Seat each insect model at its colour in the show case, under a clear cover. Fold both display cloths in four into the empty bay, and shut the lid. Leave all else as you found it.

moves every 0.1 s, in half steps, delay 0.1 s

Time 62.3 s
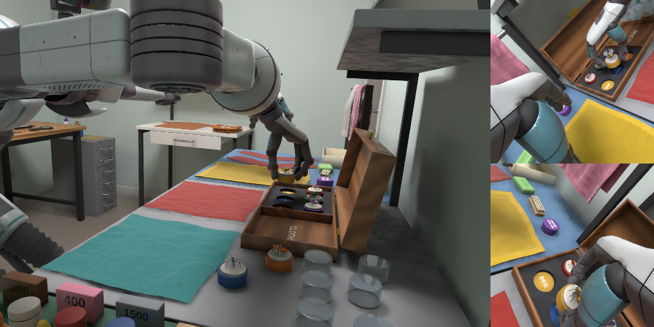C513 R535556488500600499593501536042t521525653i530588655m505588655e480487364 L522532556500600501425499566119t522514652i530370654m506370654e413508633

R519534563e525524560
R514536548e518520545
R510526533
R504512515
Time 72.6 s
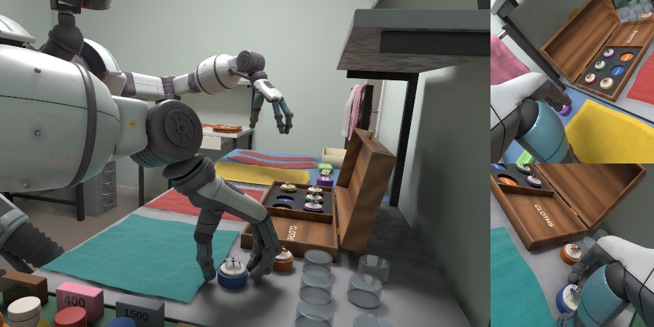C513 R502572379500600500595500530053t521520654i530594655m506593655e391500295 L522532556500600501425500566119t522514652i530370654m506370654e413508633

Rt500504500i500494500m500494500
Rt500504500i500494500m500494500
Rt500500499i500494500m500499500
Rt500504499i500498499m500498499
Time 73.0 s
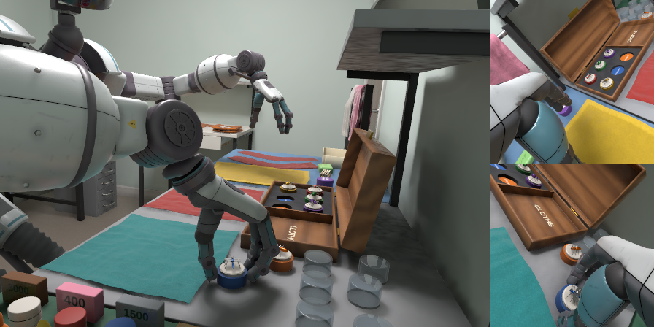C513 R502572379500600500595500530044t521523654i530588655m506587655e391500295 L522532556500600501425500566119t522514652i530370654m506370654e413508633

Rt501509499i500497499m500497499
Rt501514498i500495498m500496498
Ri500493498
Rt500513498i500492498m500495498
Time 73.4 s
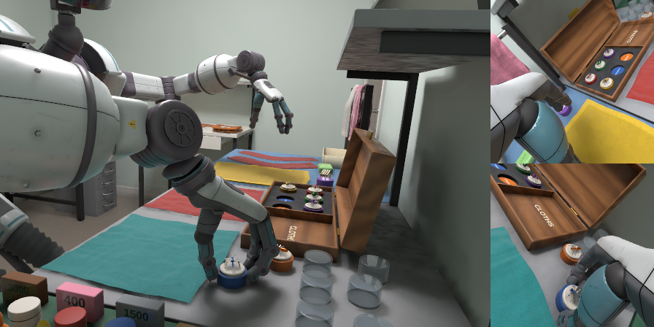C513 R502572379500600500595500530042t522524653i530587654m505587655e391500296 L522532556500600501425500566119t522514652i530370654m506370654e413508633

hold
Ri499492499
hold
R500498500
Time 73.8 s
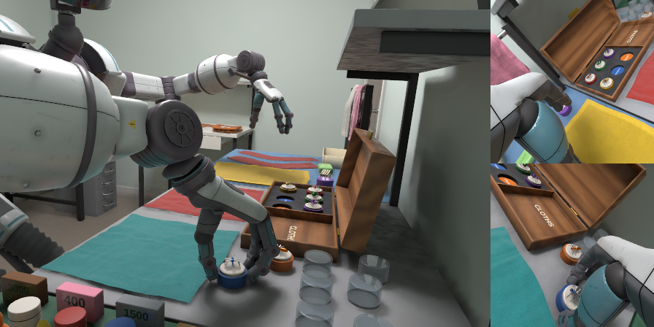C513 R502572379500600500595500530042t521524653i530587654m505587654e391500296 L522532556500600501425500566119t522514652i530370654m506370654e413508633

R500486500
R500472500
R501450503e498486499
R502438508e503480499
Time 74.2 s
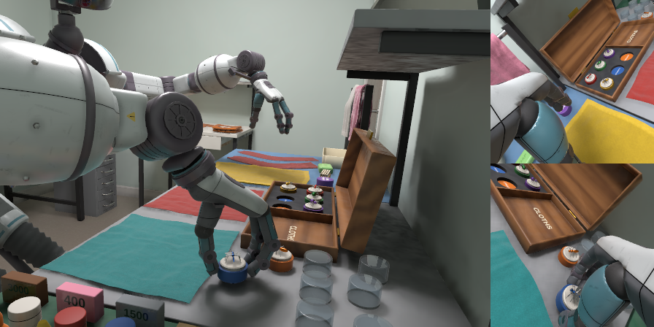C513 R502568379500600500595500530042t521524653i530587655m505587654e391500295 L522532556500600501425500566119t522514652i530370654m506370654e413508633

R510434525500498500500
R516446549500496500500
R522466568500496500500
R526484577500496500500
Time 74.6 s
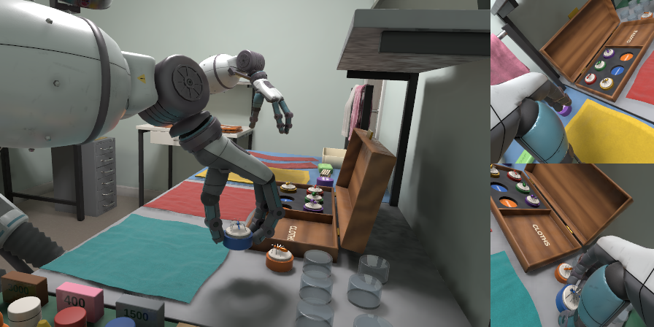C513 R504556385500600500595500532042t521524653i530587655m505587654e395496296 L522532556500600501425500566119t522514652i530370654m506370654e413507633

R526496580499496502500
R526500580500496500500
R526500580500496500500e582484528
R525500579500496500500e580486531
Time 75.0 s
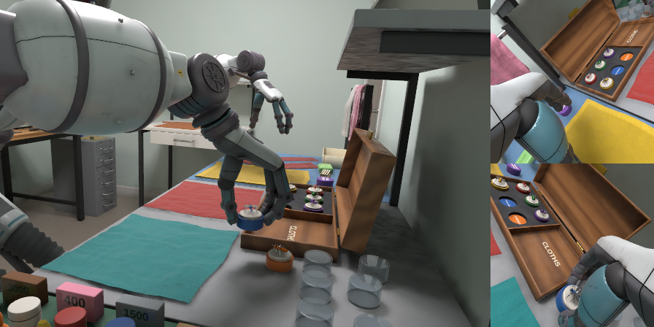C513 R509555401500600500594500534042t521524653i530587655m505587654e411493301 L522532556500600501425499566119t522514652i530370654m506370654e413507633

R525498581500496500500e581484534
R525500581501496498500e581490541
R526500580501496498500e576490541
R526498580501494498500e574488544
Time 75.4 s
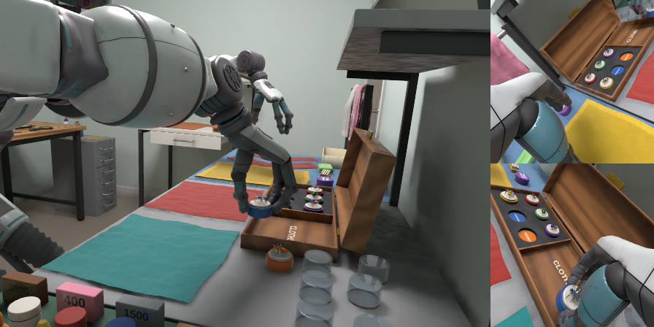C513 R514555418500600500593500537042t521524653i530587655m505587654e428491308 L522532556500600501425499566119t522514652i530370654m506370654e413508633

R525500579
R526500580500496500500
R524502580500496500500
R526500580500496500500e569494555
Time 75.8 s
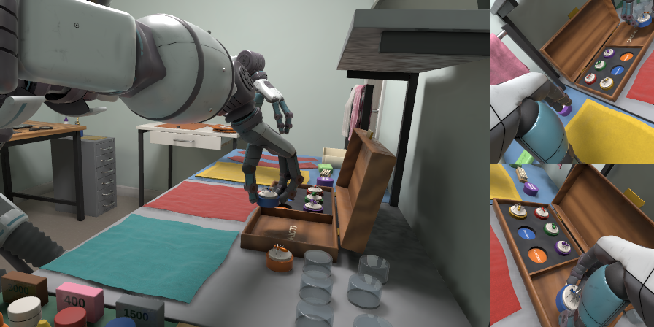C513 R519555434500600500592500540042t521524653i530587655m505587654e443489318 L522532556500600501425499566119t522514652i530370654m506370654e413507633

R526500580501496498500e565492557
R526498580501496498500e563490561
R526496580501496498500
R525500579500496500500
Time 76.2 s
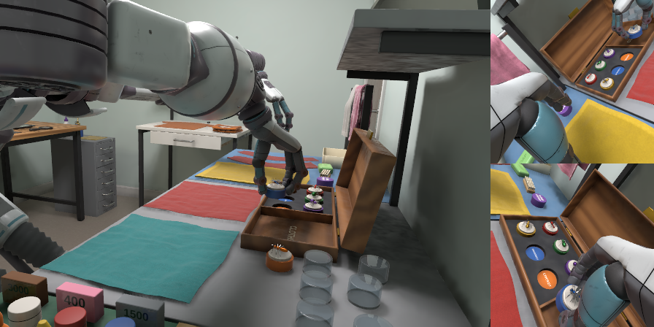C513 R524555450500600500591500542042t521524653i530587655m505587654e456488330 L522532556500600501425500566119t522514652i530370654m506370654e413507633

R526500580500496500500
R525500581500496500500e552496566
R525504579501496498500e548496565
R524508576501496498500e546500569
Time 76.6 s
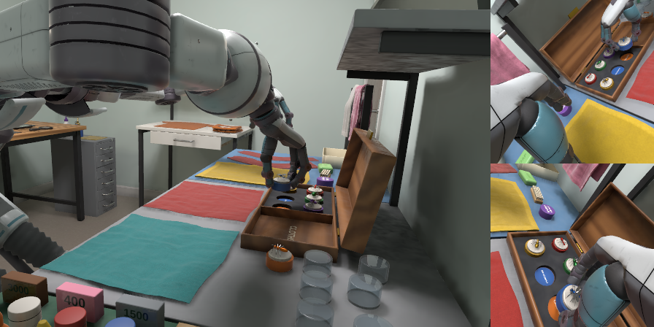C513 R529555466499600500589501545042t521524653i530587655m505587654e468488343 L522532556500600501425499566119t522514652i530370654m506370654e413507633

R521522569e542516564
R521532562501498498500e534518554
R515536546
R511524531
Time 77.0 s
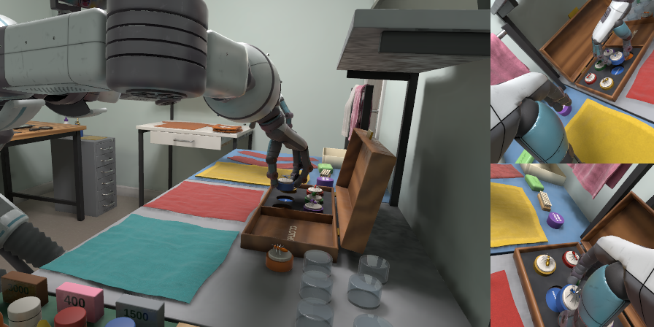C513 R534560480500600500589500546042t521524653i530587655m505587654e476489356 L522532556500600501425500566119t522514652i530370654m506370654e413508633

R504512515
R502502504
hold
hold
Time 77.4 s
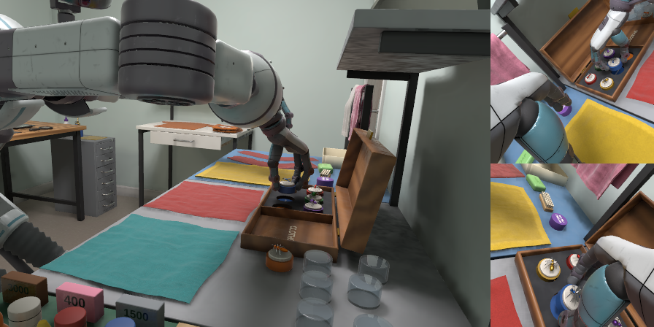C513 R535563482500600500589500546042t521524653i530587655m505587654e478491360 L522532556500600501425500566119t522514652i530370654m506370654e413507633

hold
R500506500
R500512500
R501516498
R501516498
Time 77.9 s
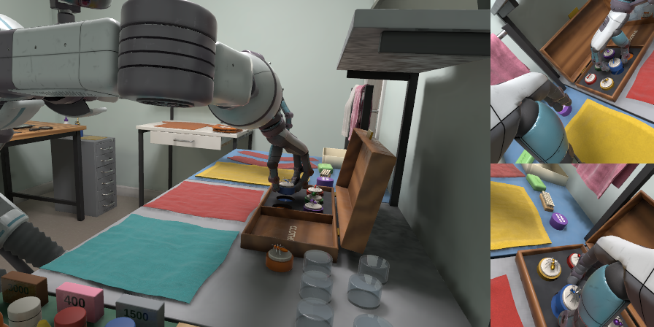C513 R535564482500600500589500546042t521524653i530587655m505587654e478492360 L522532556500600501425500566119t522514652i530370654m506370654e413507633

R500516500
R500516500
R500514500
R500512500
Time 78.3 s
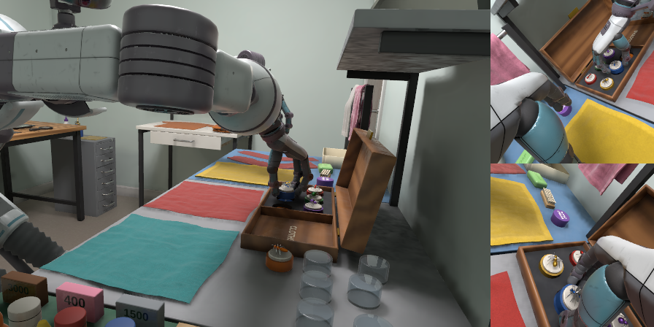C513 R535567482500600500589500546042t521524653i530587655m505587654e479494360 L522532556500600501425500566119t522514652i530370654m506370654e413507633

hold
hold
R500500500
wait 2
Rt500506499i500496499m500498500
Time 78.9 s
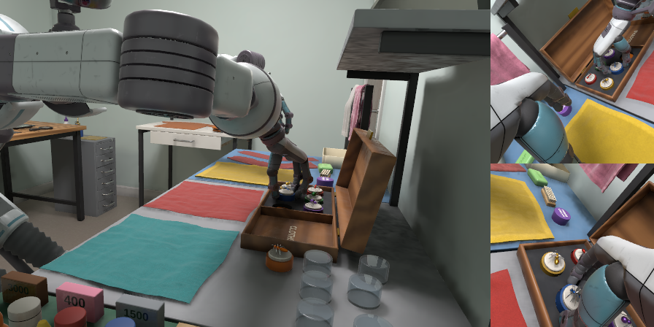C513 R535569482500600500589500546042t521524653i530587655m505587654e479495360 L522532556500600501425500566119t522514652i530370654m506370654e413507633

Rt500501500i500499500m500499500
Rt500499500i500501500m500501500
hold
Rt500499500i500501500m500501500
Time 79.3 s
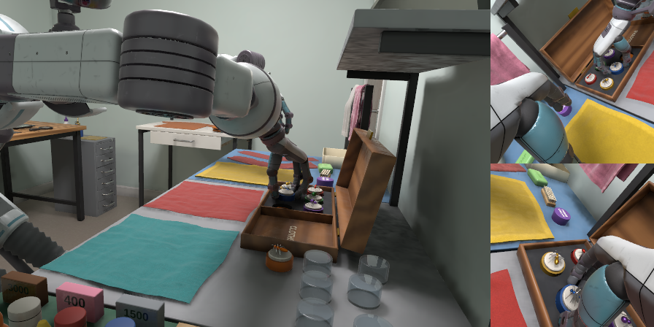C513 R535569482500600500589500546045t521522653i530588655m505588655e479495360 L522532556500600501425500566119t522514652i530370654m506370654e413507633

Ri500502500m500502500
Rt500497500i500504500m500503500
R500502500
Rt500499500i500501500
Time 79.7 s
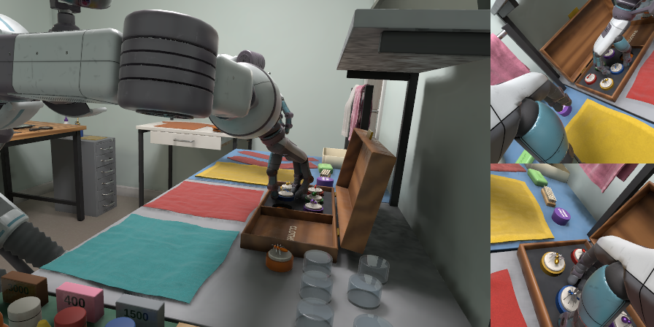C513 R535569482500600500589500546050t521520653i530591655m505590655e479495360 L522532556500600501425500566119t522514652i530370654m506370654e413507633

Rt500501500
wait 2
R500492500t500501500
R500484500e501482503
R500472500t500501500i500501500m500502500
R500466500t500501500
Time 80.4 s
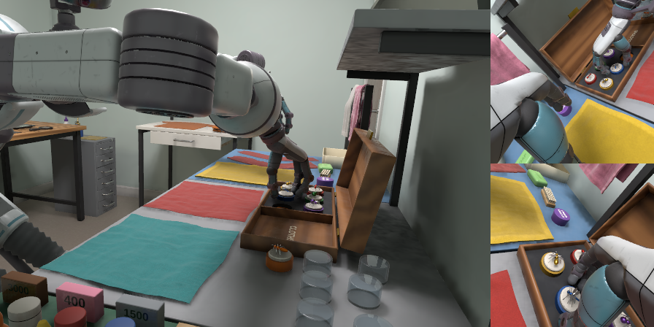C513 R535567482500600500589500546050t521521653i530592655m505591655e479494360 L522532556500600501425500566119t522514652i530370654m506370654e413507633

R500468500t500501500m501502500
R500476500t500501500i500501500
R500486500
hold
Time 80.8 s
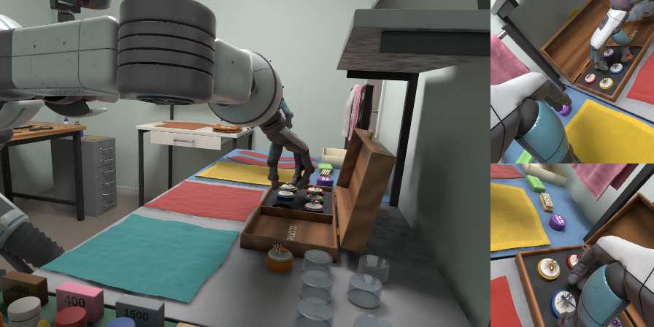C513 R535561482500600500589500546051t521522653i530593655m506593655e478491360 L522532556500600501425500566119t522514652i530370654m506370654e413507633

hold
hold
R498492492500502500500t500497500i500503500m500503500
R497482479500508500500t500496500i500505500m500505500
R495468463500516500500
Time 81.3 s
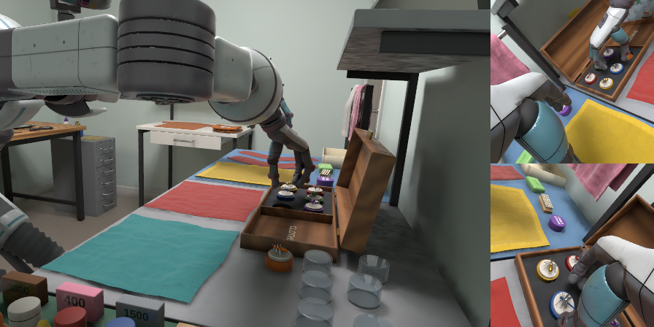C513 R535560482500600500589500546052t521522653i530594655m506594655e478490359 L522532556500600501425500566119t522514652i530370654m506370654e413507633

R493466452499522502500e481472471
R492476447500526500500
R493490442498528499500
R490502438497530501500
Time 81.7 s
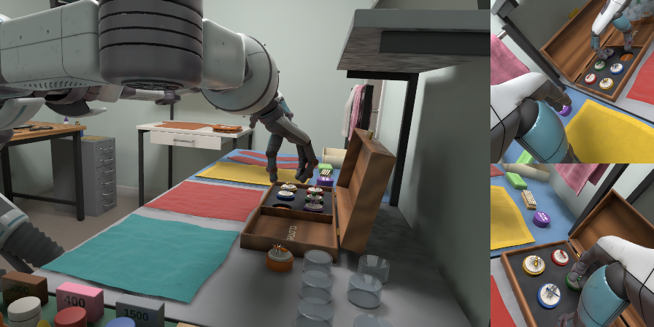C513 R534554473500600501594500534059t521518653i530598655m506598655e474486354 L522532556500600501425500567119t522514652i530370654m506370654e413507633

R492502440499530502500e481498471
R492502440499530502500e482496473
R492502440500530500500e480496472
R491500441500530500500e481492475
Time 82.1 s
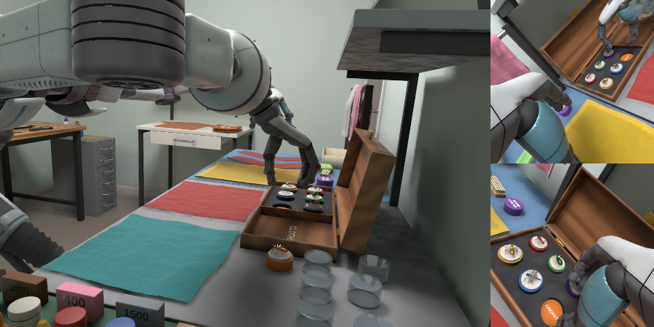C513 R532554461500600501599500513059t521518653i530598655m506598655e470486347 L522532556500600501425500567119t522514652i530370654m506370654e413507633

R492500440497530501500
R491502441497530501500
R492500440499532502500
R492500440500532500500
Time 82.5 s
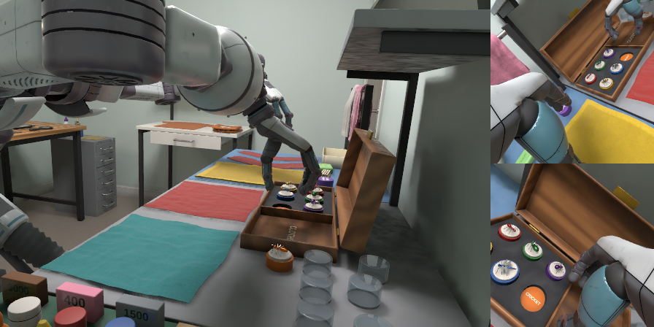C513 R530555449500600500600500492059t521518653i530598655m506598655e466486342 L522532556500600501425500566119t522514652i530370654m506370654e413507633

R492500440500530500500e482496481
R492502440497530501500
R491500441497530501500
R491502441499530502500
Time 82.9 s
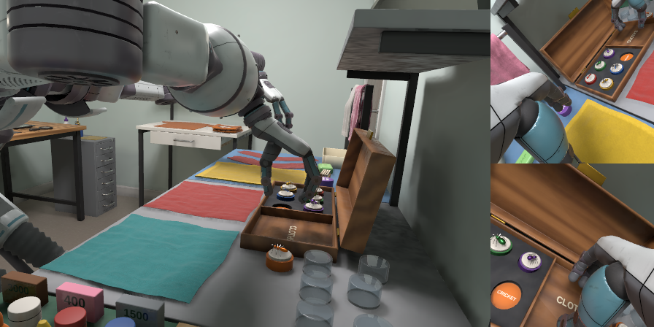C513 R529555437500600501596500471059t521518653i530598655m506598655e462486336 L522532556500600501425500567119t522514652i530370654m506370654e413507633

R492502440499530502500e482498481
R493502438499530502500
R492500440498530499500
R491502441498530499500
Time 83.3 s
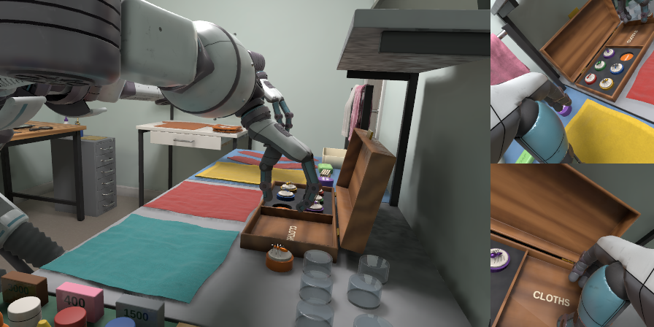C513 R527555424500600501587500451059t521518653i530598655m506598655e458486332 L522532556500600501425500567119t522514652i530370654m506370654e413507633

R492502440497530501500e482502481
R492500440499530502500e481496482
R492500440499532502500e482498483
R492500440500532500500e481502482
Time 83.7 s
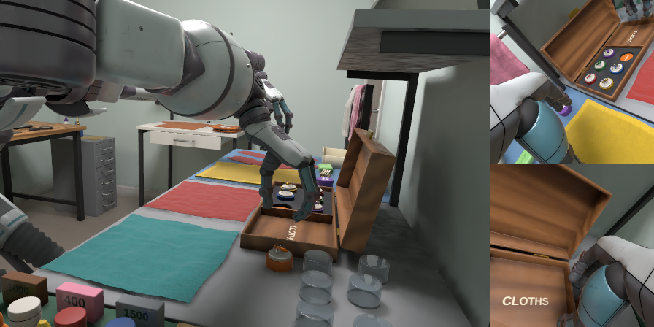C513 R525555412500600500575500434059t521518653i530598655m506598655e454487327 L522532556500600501425500566119t522514652i530370654m506370654e413507633

R491506441500530500500e481504482
R492510440500526500500
R493520442497522501500
R494522451497516501500
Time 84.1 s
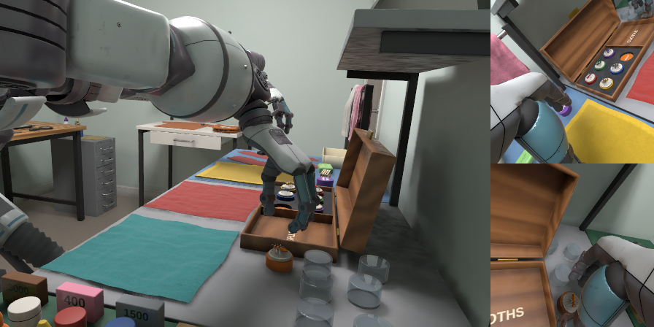C513 R524556400500600501560500420059t521518653i530598655m506598655e449488323 L522532556500600501425500567119t522514652i530370654m506370654e413507633

R496518466499512502500
R498512482500506500500
hold
hold
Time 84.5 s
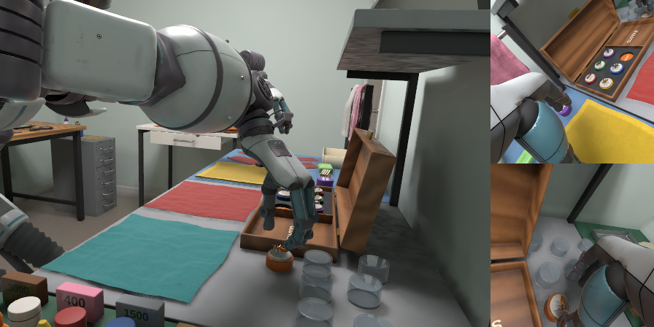C513 R523560393500600500553500415059t521518653i530598655m506598655e446490320 L522532556500600501425500566119t522514652i530370654m506370654e413507633

hold
R500504500
R500510500
R500520500
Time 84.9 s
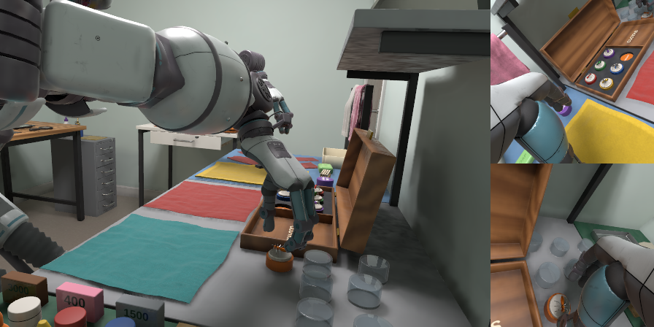C513 R523560393500600500553500415059t521518653i530598655m506598655e446491320 L522532556500600501425500566119t522514652i530370654m506370654e413507633

R499526502
R500532500e503508502
R500532500
R500532500
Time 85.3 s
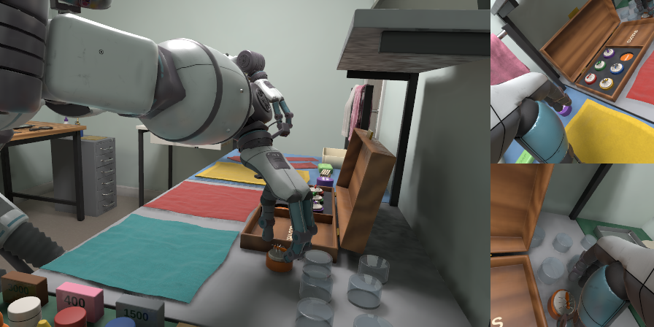C513 R523566393500600500553500415059t521518653i530598655m506598655e447493321 L522532556500600501425500566119t522514652i530370654m506370654e413507633

R499530502
R500524500
R500516500
hold
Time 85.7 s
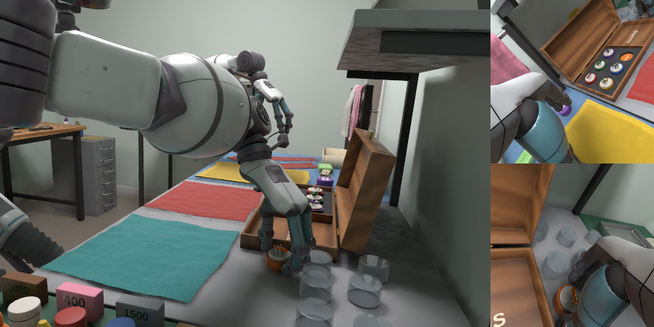C513 R523571393500600500553500415059t521518653i530598655m506598655e447495321 L522532556500600501425500566119t522514652i530370654m506370654e413507633

hold
R500500500
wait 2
Rt500505500i500496500m500496500
Rt500507500i500495500m500495500
Ri500495500m500495500
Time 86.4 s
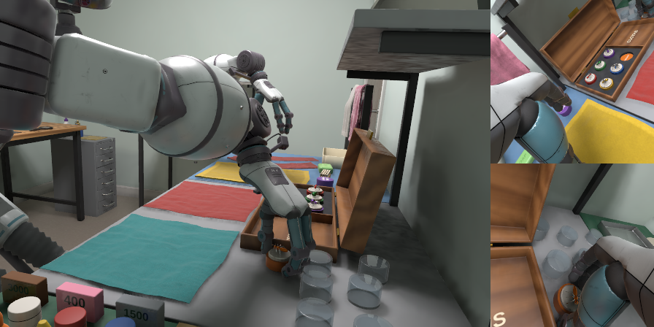C513 R523572393500600500553500415057t521519653i530597655m506597655e447495321 L522532556500600501425500566119t522514652i530370654m506370654e413507633

Rt500504500i500495500m500495500
Rt500504500i500495500m500495500
Rt500499500i500499500m500494500
Rm500494500
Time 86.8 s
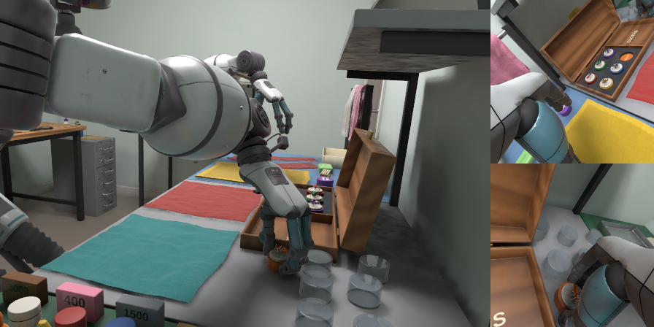C513 R523572393500600500553500415045t521525653i530591655m506590655e447495321 L522532556500600501425500566119t522514652i530370654m506370654e413507633

Ri500501500m500494500
Rt501505499i500497499m500500499
Rt501510499i500494499m500500499
Rt501514498i500492499m500499499
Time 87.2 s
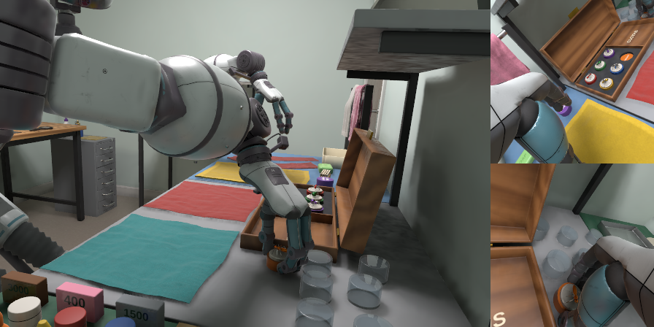C513 R523572393500600500553500415044t521523653i530591655m506586655e447495321 L522532556500600501425500566119t522514652i530370654m506370654e413507633

Rm500497499
Ri500491499m500496499
hold
hold
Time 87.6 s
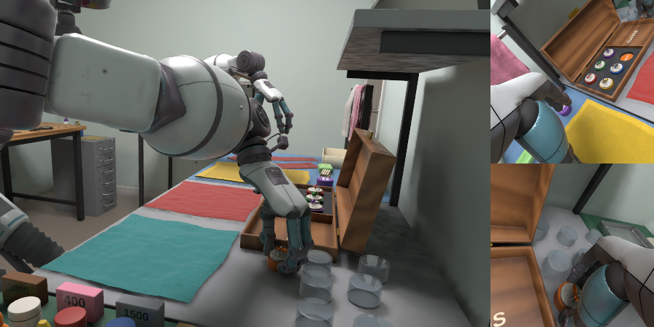C513 R523572393500600500553500415042t521526653i530590655m506586654e447495321 L522532556500600501425500566119t522514652i530370654m506370654e413507633

hold
R500488500
R500472500
R501448503e497476498
R500434507500496500500e497468501
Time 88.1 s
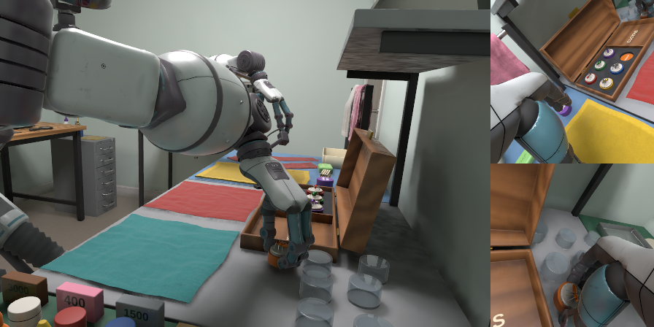C513 R523568393500600500553500415042t521526653i530590655m506586654e447495321 L522532556500600501425500566119t522514652i530370654m506370654e413507633

R505432529500488500500e508464510
R507442550500476500500
R507468558499470502500
R507486550500468500500
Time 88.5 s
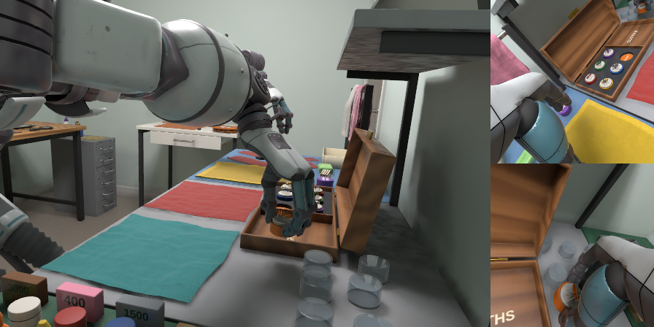C513 R523556400500600500562500421042t521526653i530590655m506586654e448489322 L522532556500600501425500566119t522514652i530370654m506370654e413507633

R505498544500470500500
R503500543500470500500e509496508
R505500544500470500500e509494508
R506500545502468501500e506492506
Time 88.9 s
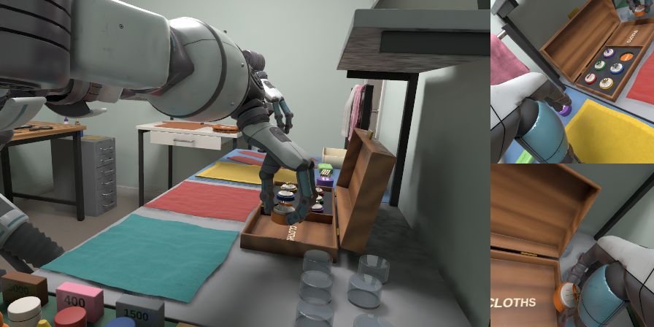C513 R524555409500600499577500436042t521526653i530590655m506586654e451488324 L522532556500600501425500566119t522514652i530370654m506370654e413508633

R506498545503468499500
R505500544503470499500
R503502543501470498500
R505500544500470500500
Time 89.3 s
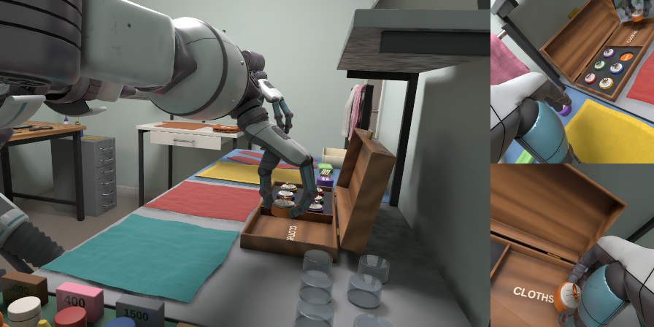C513 R525555418500600500589500454042t521526653i530590655m506586654e452487326 L522532556500600501425500566119t522514652i530370654m506370654e413507633

R505500544500468500500
R506498545503468499500e508496510
R505500544503470499500
R506500542503470499500
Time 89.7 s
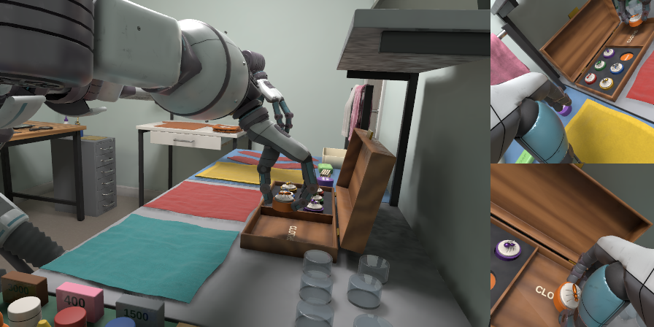C513 R527555427500600500597500475042t521526653i530590655m506586654e454487328 L522532556500600501425500566119t522514652i530370654m506370654e413507633

R506500542500470500500
R506500542500468500500
R505500544500468500500e511500509
R505500544503470499500e509500508
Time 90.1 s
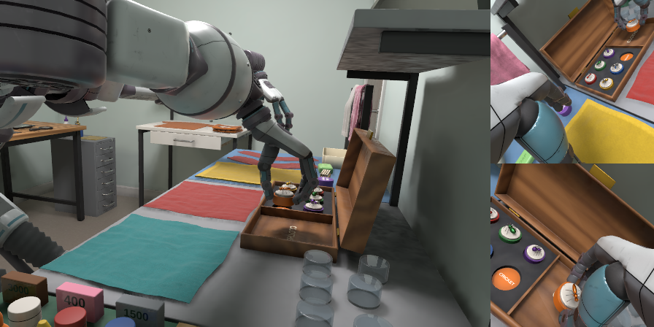C513 R528555435500600499600500496042t521526653i530590655m506586654e456487330 L522532556500600501425500566119t522514652i530370654m506370654e413507633

R505498544503470499500e509496511
R507496543503470499500
R505500544500470500500
R505504544500470500500
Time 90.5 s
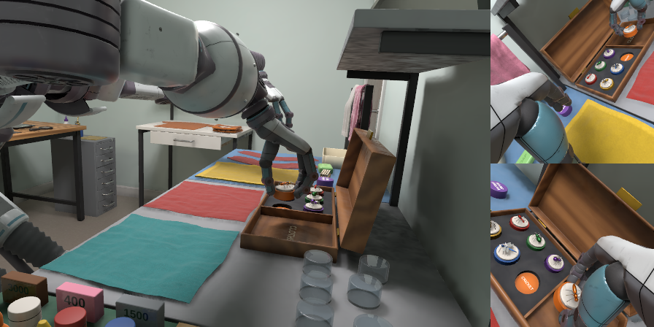C513 R529555444500600500598500517042t521526653i530590655m506586654e459486332 L522532556500600501425500566119t522514652i530370654m506370654e413507633

R506502545500470500500
R505508547502472501500
R505520554503478499500e526508529
R507534555503484499500e530512534
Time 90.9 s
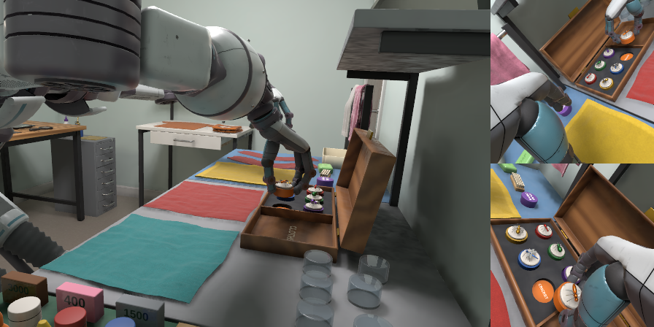C513 R530556454500600499593501537042t521526653i530590655m506586654e462487336 L522532556500600501425500566119t522514652i530370654m506370654e413507633

R507534548500488500500
R506524535500492500500
R501512517
R499504504
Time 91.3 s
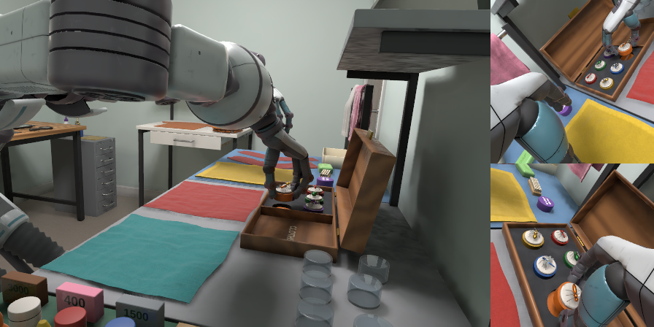C513 R531562463500600499590501544042t521526653i530590655m506586654e468490343 L522532556500600501425500566119t522514652i530370654m506370654e413507633

hold
hold
hold
R500506500
R500512500t500512498i499491498
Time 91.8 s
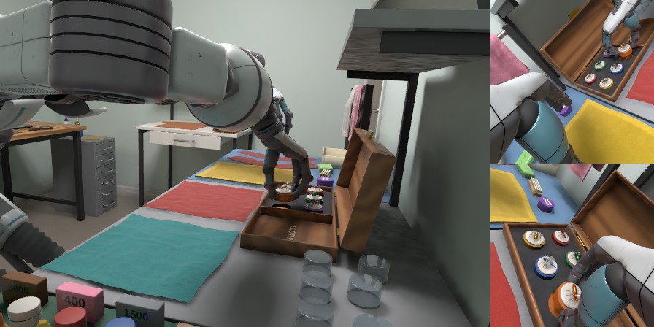C513 R531563463500600500590500544042t521526653i530590655m506586654e468490343 L522532556500600501425500566119t522514652i530370654m506370654e413507633

R499516497
R501516498
R501514498
R500514500
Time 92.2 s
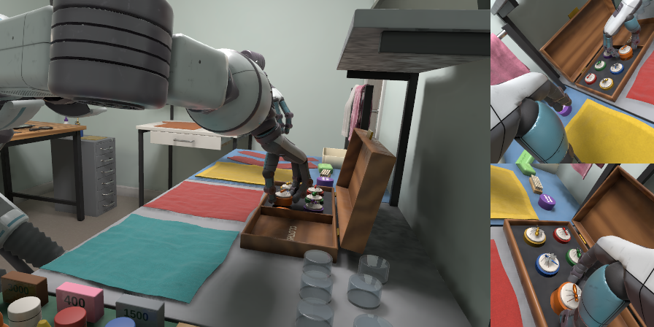C513 R531565462500600500590500543041t521526653i530590655m506586654e468492343 L522532556500600501425500566119t522514652i530370654m506370654e413507633

R500514500
R500512500
R500508500
hold
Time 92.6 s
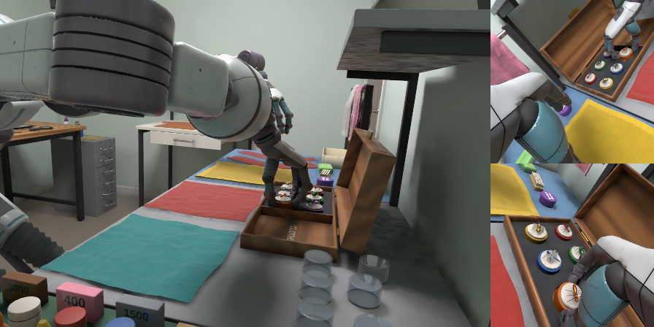C513 R531568462500600500590500543041t520526653i530590655m506586654e468494343 L522532556500600501425500566119t522514652i530370654m506370654e413507633

hold
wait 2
Rt501506499i500495499m500499500
Rt500501500i500500501m500499500
Rt500499500i500501500m500501500
